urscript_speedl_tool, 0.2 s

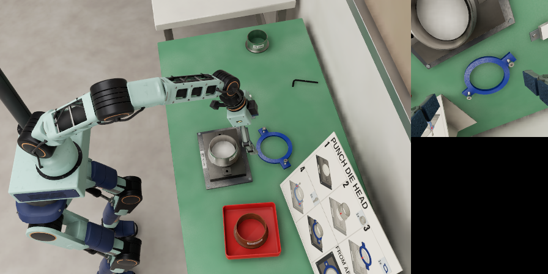R 58 1329 836, 31 95 -1, 7 -1 100, 138. Base. Camera 1446, -7 85 53, 100 8 0

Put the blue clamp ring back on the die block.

speedl(in_tool([-0.173, 0.047, 0.084, 0.09, 0.04, 0.34]), a=5)
rq_move(0)
set_base([0.000, 0.000, 0.00])
